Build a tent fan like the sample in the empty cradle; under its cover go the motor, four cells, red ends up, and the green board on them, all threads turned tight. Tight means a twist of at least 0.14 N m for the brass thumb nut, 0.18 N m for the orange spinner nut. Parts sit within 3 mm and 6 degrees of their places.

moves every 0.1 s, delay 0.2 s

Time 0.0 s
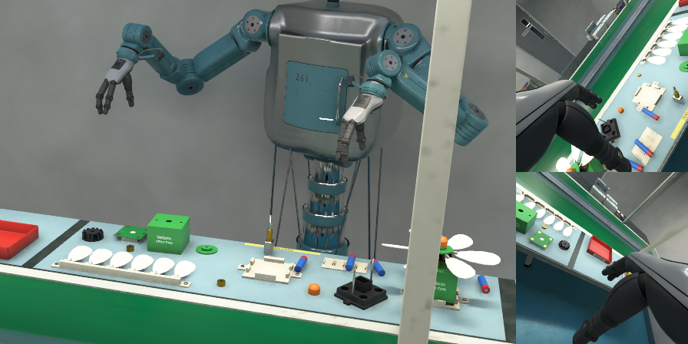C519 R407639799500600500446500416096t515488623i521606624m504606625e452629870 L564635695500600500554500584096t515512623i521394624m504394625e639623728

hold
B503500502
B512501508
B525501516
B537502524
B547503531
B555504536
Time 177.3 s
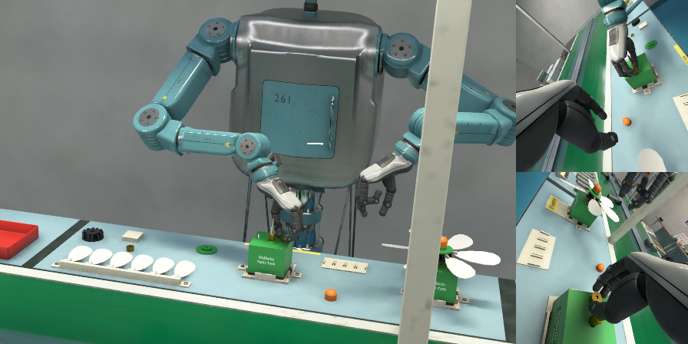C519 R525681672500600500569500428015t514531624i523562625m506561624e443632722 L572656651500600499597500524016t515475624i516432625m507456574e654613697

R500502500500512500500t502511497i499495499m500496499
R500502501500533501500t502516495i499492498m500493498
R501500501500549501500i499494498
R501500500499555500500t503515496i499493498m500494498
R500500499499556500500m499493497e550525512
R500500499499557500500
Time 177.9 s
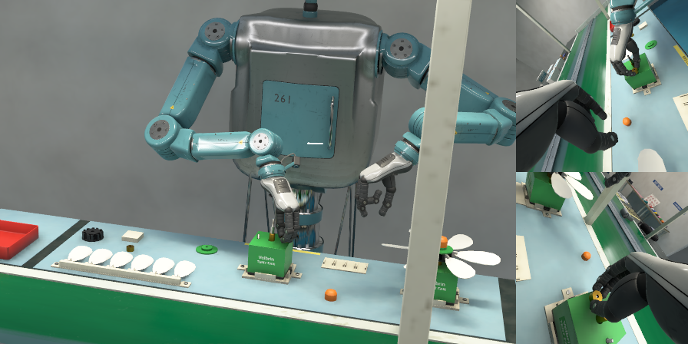C519 R525681672500600501517501402011t514534623i523561625m507559624e455643728 L572656651500600499597500524016t515475624i516432625m507456574e654613697

R500500499499557501500i499493498e559513505
R500500499500557501500e558505501
R499500500500544501500e549503504
R499500500499523501500m500495498
hold
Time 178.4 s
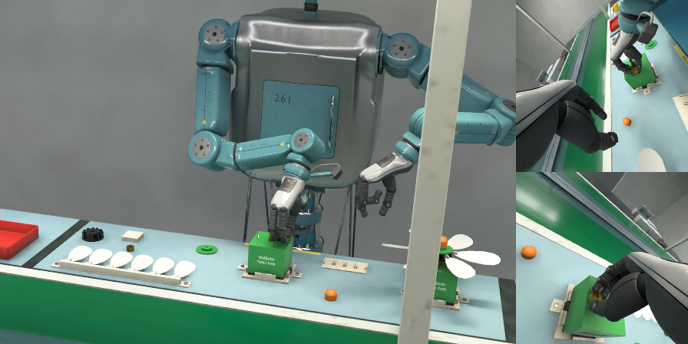C519 R525681672501600501430501428011t514533624i523560625m506558624e483649729 L572656651500600499597500524016t515475624i516432625m507456574e654613697

Rt503513496i499494498m500496499
hold
Rt502509498i499496499m500497499
Rt501503499i500499499m500499499
R499499499500496500500t500499500i500501500m500501500
R500499499500478500500i500501500e472496491
R500500499500458500500t500499500i500502500m500502500
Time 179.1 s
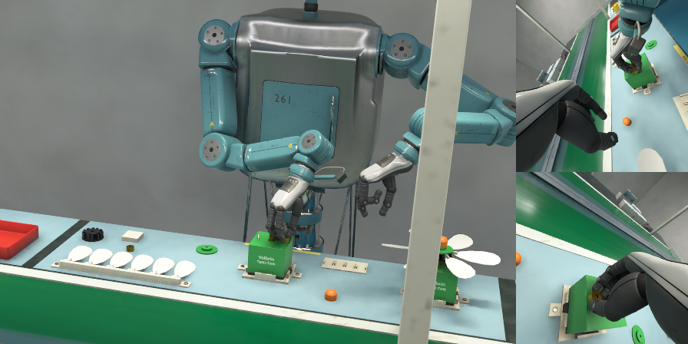C519 R525681672500600500426500432013t514532624i524561625m506559624e484649730 L572656651500600499597500524016t515475624i516432625m507456574e654613697

R500500500501447500500t500499500i500502500m500502500e441490491
R500500501501444500500
R500500500501444500500
R500500500500444499500t500500499
R501500501500444499500m500502500
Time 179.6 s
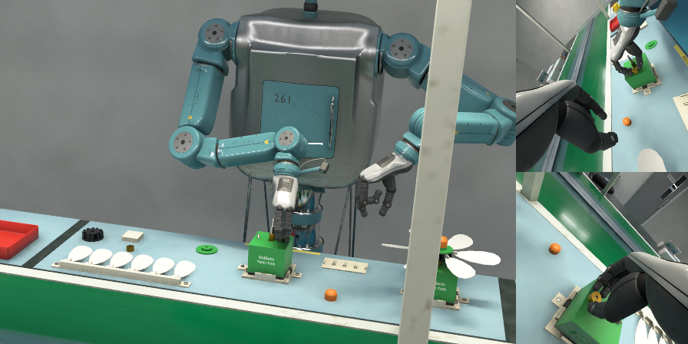C519 R525681672499600500497500400017t515530624i524563625m506561624e457644727 L572656651500600499597500524016t515475624i516432625m507456574e654613697

R501499501500447499500t500499500i500501500
R500498500500466499500
Rm500501501
hold
Rm500501500
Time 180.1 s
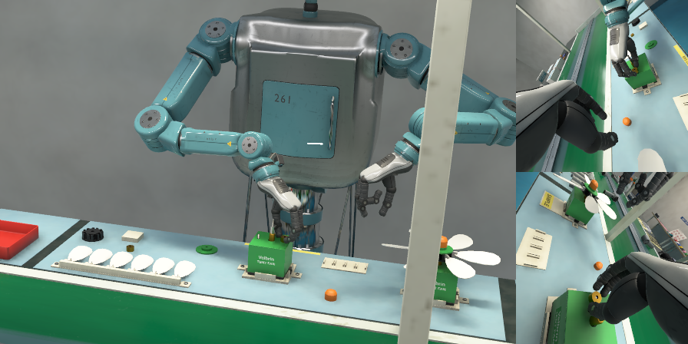C519 R525681672500600499569500428020t514529624i524564625m506563625e443632722 L572656651500600499597500524016t515475624i516432625m507456574e654613697

hold
R500501499t501504500i500496500m501496500
R500502500501500500500
R501502500501512500500t501500500i500501500m500501500
R501502500500533500500t501504499i500500499m500500499
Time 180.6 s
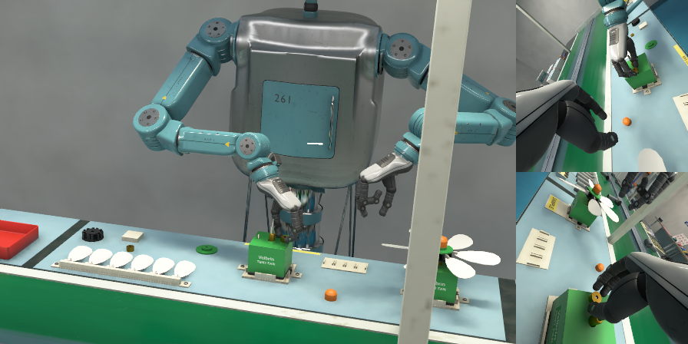C519 R525681672500600500569500428015t515531624i524562625m507561625e443633722 L572656651500600499597500524016t515475624i516432625m507456574e654613697

R500501500500549500500t501510497i499497499m499497498
R500499500499555500500t502517495i499493498m499493497
R500499499499556500500i499493498e550525511
R500499498499557500500t502515495i499493498m500494498
R500499499499556501500
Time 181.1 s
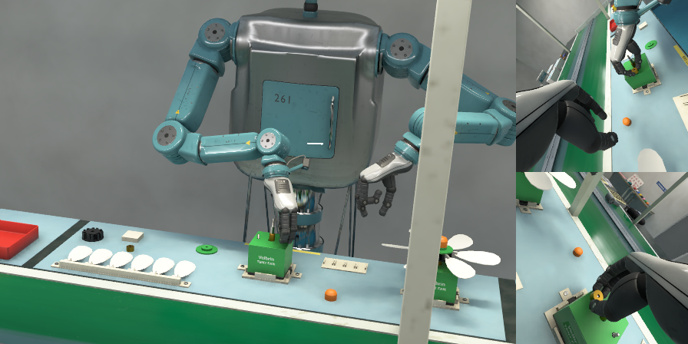C519 R525682672501600501497501400011t515534623i523561624m506560624e460646729 L572656651500600499597500524016t515475624i516432625m507456574e654613697

R499499500500555501500i499493498e555503498
R499499499500544501500t503515495e546500500
R499499499499524501500
hold
hold
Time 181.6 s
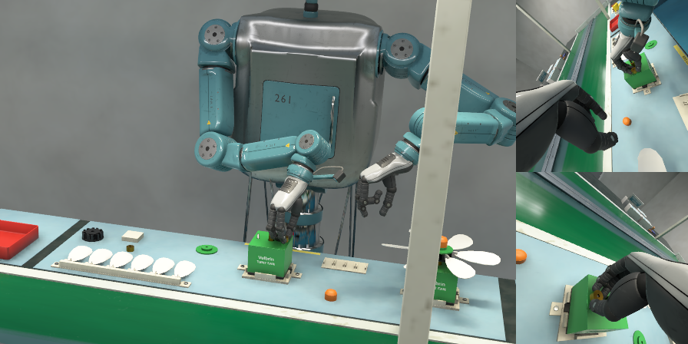C519 R525682672501600500426500432010t515534623i524560625m506560624e484649729 L572656651500600499597500524016t515475624i516432625m507456574e654613697

hold
R499499499t502512496i499495498m500496498
R499498499500495500500t501505499i500498500m500498500
R499498499500477500500t500499500i500501500m500501500e474498495
R500499499500457500500t500499500i500501500m500501500
R500499499500446500500t499499500i500502500m500502500e442491493
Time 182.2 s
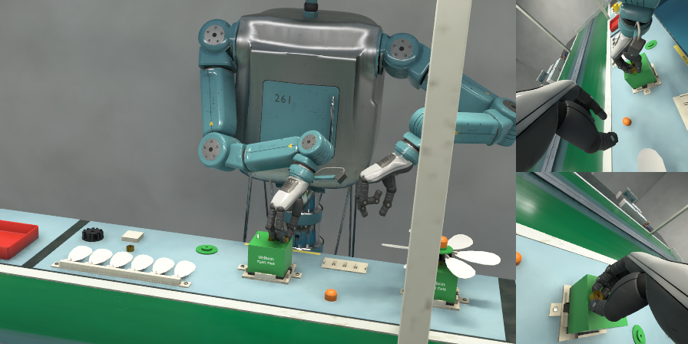C519 R525681672500600500430500429012t515533624i524561625m506560625e480649729 L572656651500600499597500524016t515475624i516432625m507456574e654613697

R500499500500443500500i500501500
R500499500501443500500m500501500
R501500501501443500500t500502499e449474488
R501500501501444499500t500502499
R500499501500447499500
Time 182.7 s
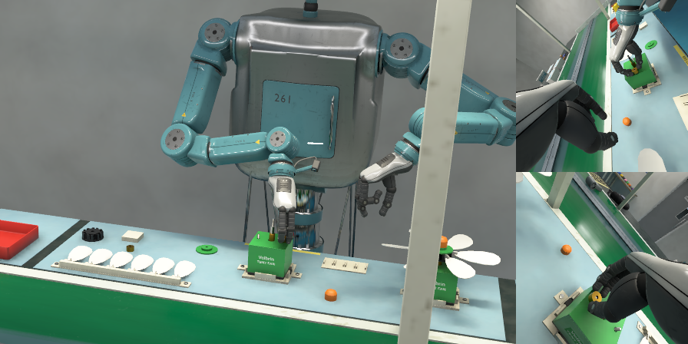C519 R525681672499600500517501401016t515530624i524562625m506562624e453641726 L572656651500600499597500524016t515475624i516432625m507456574e654613697

R499498500500466498500
hold
R501499500500497499500t499502499
hold
R500500500
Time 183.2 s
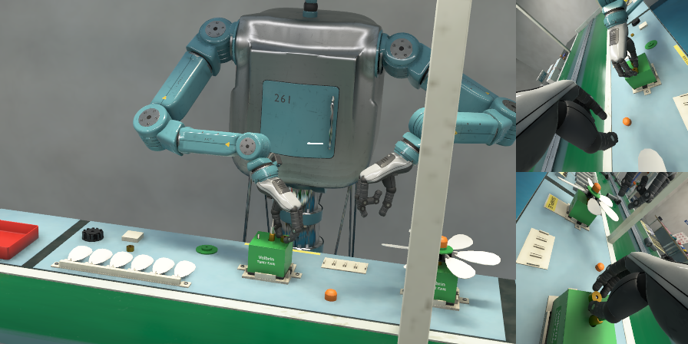C519 R525681672500600500569500428015t515531623i524562625m506562624e443632722 L572656651500600499597500524016t515475624i516432625m507456574e654613697

R500501500t501498501i500502501m500502501
Rt501503500i499500500m500499500
R500502500501512501500t502509498i499496499m500496499
R500502501501533501500t502516495i499492497m500492497
R501500500500549500500t502515495i499493498e531530515
R501500500499555500500t502514496i499493498
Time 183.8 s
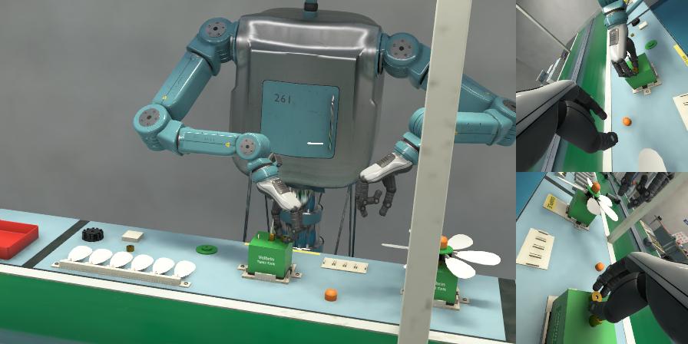C519 R525682672500600501560501420013t515533623i523562625m506560624e446636724 L572656651500600499597500524016t515475624i516432625m507456574e654613697

R500499499499556500500t503514496
R500499499499557500500e555519508
R500500499499557501500i499493498m500495498
R500500499499557501500t503515495e559505502
R500500500500544501500e549503505
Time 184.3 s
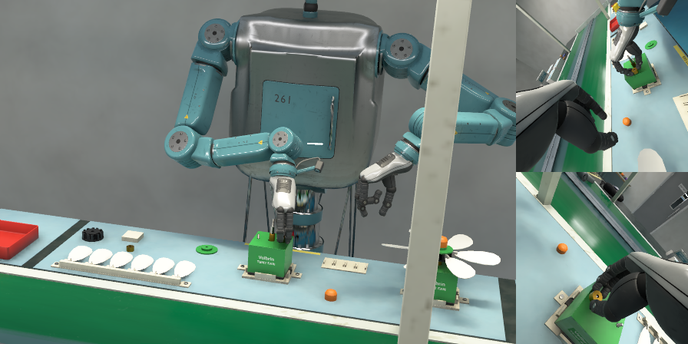C519 R525682672501600501468501405011t514534623i524561625m506559624e471648729 L572656651500600499597500524016t515475624i516432625m507456574e654613697

R499499500500523501500
R499500500
R499500499499501500500
hold
Rt503511496i499495498m499496498
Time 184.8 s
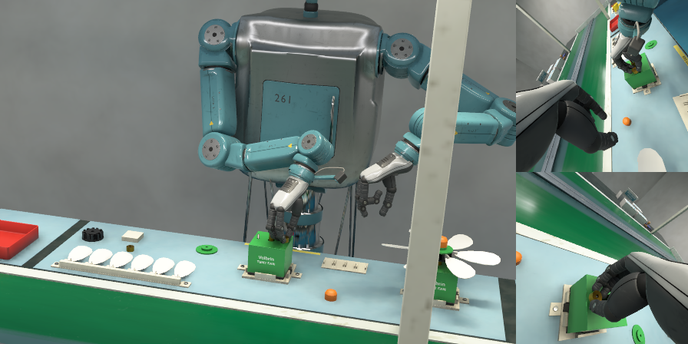C519 R525682672500600500426501433011t514534623i524560625m507559624e484649729 L572656651500600499597500524016t515475624i516432625m507456574e654613697

R499499499t501504499i500498499m500499499
R499498499500496500500t500499500i500501500m500501500
R500498499500477500500t500499500i500502500e474498495
R500499499500457500500t500499500i500502500m500502500
R500500500500447500500
